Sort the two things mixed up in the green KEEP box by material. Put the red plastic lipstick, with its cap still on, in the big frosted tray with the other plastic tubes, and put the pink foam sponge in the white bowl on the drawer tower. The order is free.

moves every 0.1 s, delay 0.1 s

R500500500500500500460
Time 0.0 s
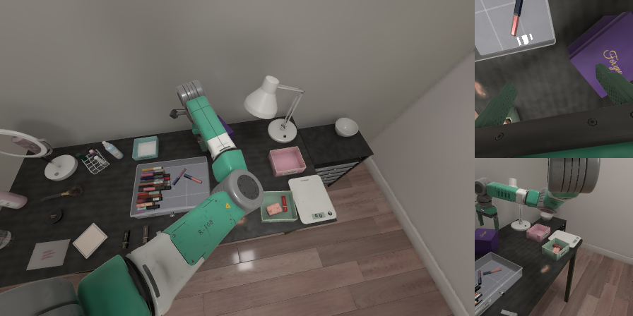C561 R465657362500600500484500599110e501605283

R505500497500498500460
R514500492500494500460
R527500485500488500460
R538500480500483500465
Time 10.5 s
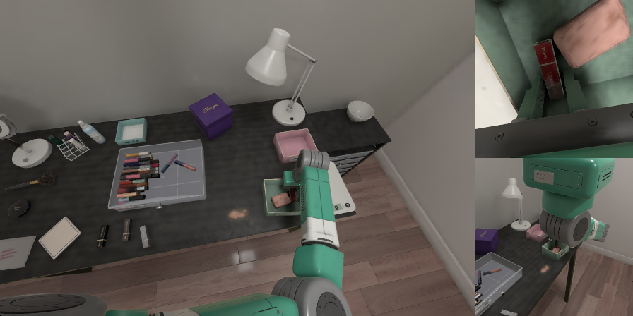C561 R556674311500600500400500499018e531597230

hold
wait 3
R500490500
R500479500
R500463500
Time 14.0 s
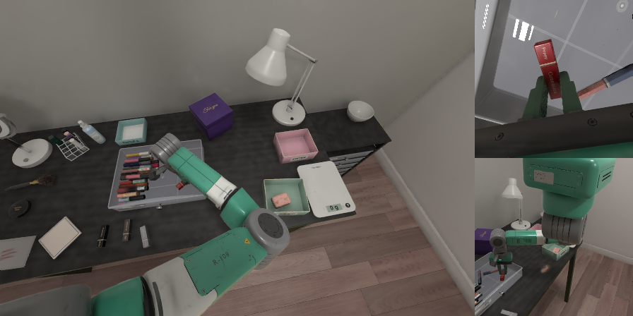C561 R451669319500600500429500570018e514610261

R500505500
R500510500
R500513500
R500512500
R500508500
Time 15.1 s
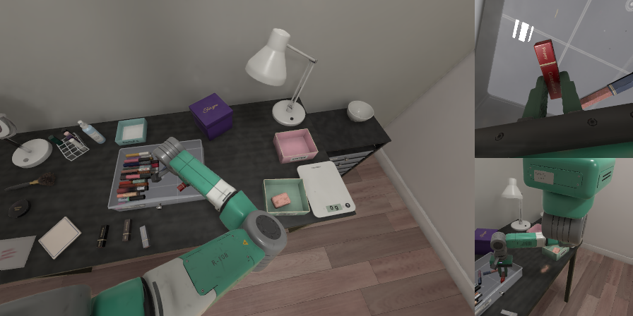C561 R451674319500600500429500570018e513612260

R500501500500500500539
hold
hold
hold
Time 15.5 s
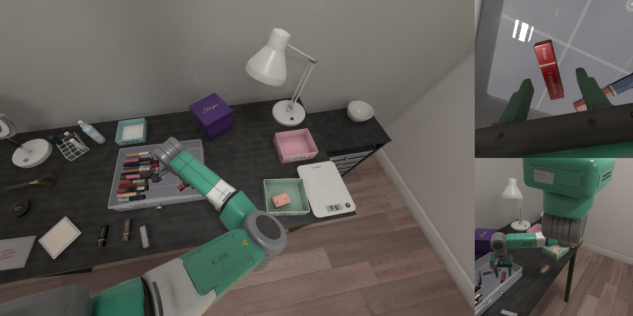C561 R451674319500600500429500570060e513612260

R500495500
R500485500
R502471500e506490505
R504458500500501500500e509486506
R514454497500503500500e514484499
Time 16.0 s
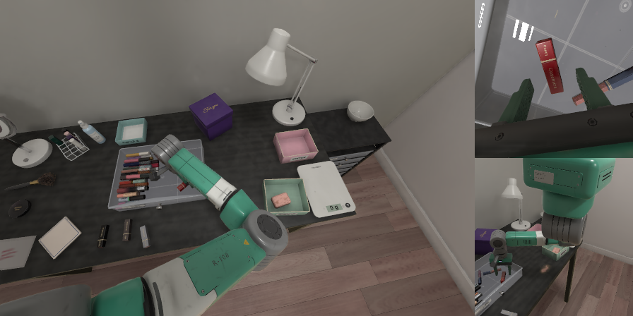C561 R451667319500600500429500570060e515609261

R529456493500506500500e519484486
R546468489499507500500e524484472
R557480488499508500500e525486461
R561491487499508500500e523488455
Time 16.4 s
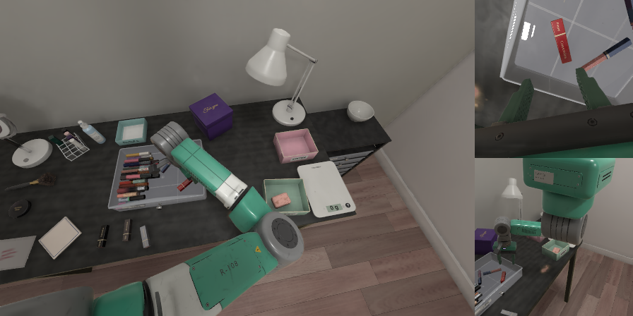C561 R463652317500600500434500575060e523603252

R562497486500508500500e520489453
R562499486500508500500e516489455
R562500487500508499500e512490457
R562500487500508499500e509489461
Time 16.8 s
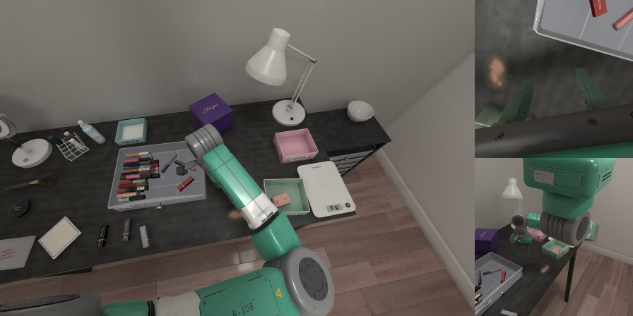C561 R483651312499600500441499581060e529600239

R562500486500508500500e507488464
R563500486500508500500e506488466
R562500486500508500500e504490471
R561502487500508499500e503491475
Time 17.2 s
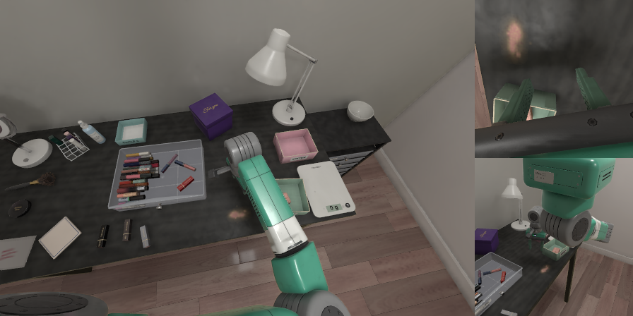C561 R510651307499600500451499587060e532595222

R562503487500508499500e502491479
R559505487500508499500e501493484
R555508488500507500500e501495488
R544511490500506500500
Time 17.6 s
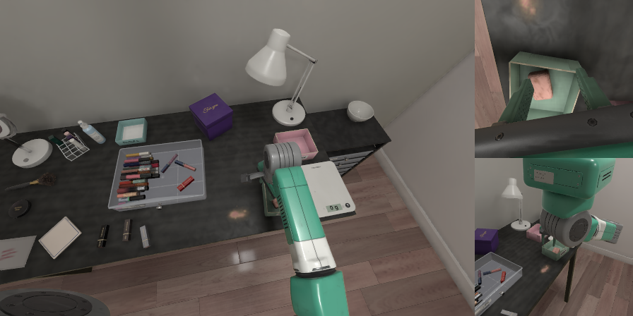C561 R533653302500600500460500592060e533592215

R530514494500504499500
R516512497
R506508499500501499500
hold
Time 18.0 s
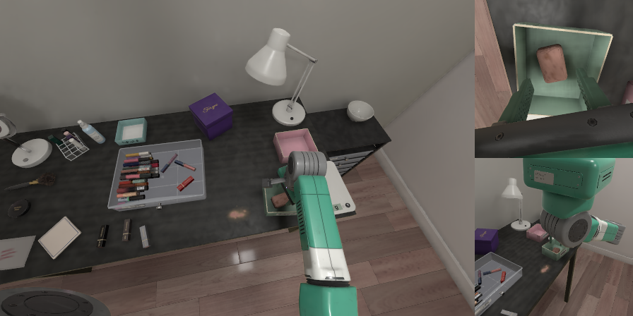C561 R543657300500600500465500594060e532593214

hold
hold
R499507500
R499514500
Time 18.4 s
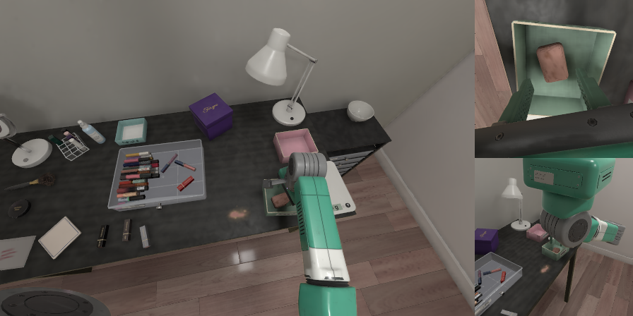C561 R544658299500600500465500594060e532593214

R499524499500499500500
R499528499
R499527499e495509502
R500521500e497506503
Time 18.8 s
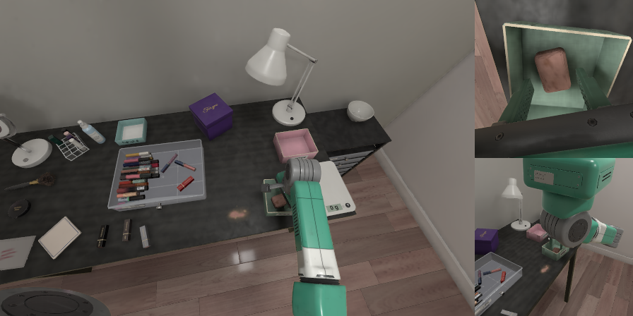C561 R543667299500600500464500593060e530598214

R500516500e498504502
R500512500
R500507500
hold
